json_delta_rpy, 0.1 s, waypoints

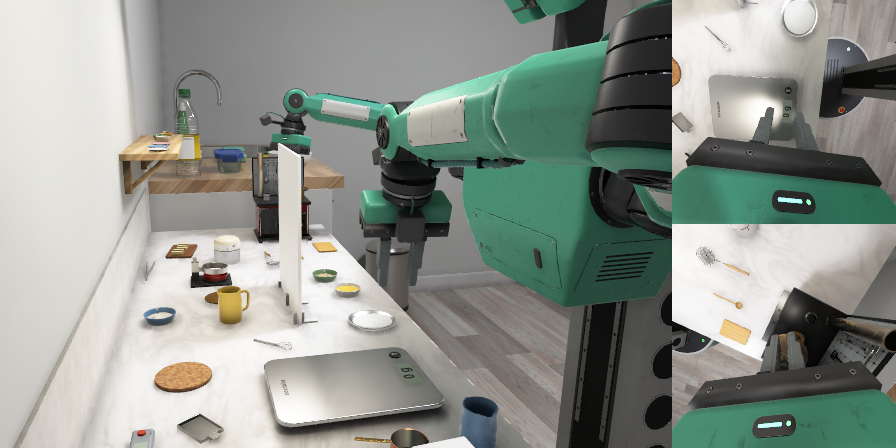R 363 -747 169, 20 13 -97, 55 -84 0, 11. L 371 76 157, -3 -25 -97, -98 17 -1, 30. Base. Camera 663 759 405, -28 -93 -23, -96 28 1

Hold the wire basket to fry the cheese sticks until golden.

{"right": {"position": {"x": 0.5, "y": 0.8, "z": -0.4}, "rotation": {"roll": 0.2, "pitch": 0.0, "yaw": 0.5}, "grip": 0.08}, "left": {"position": {"x": -0.1, "y": 0.2, "z": 0.0}}, "base": {"forward": -0.3, "left": 0.4, "turn_left": 0.0}}
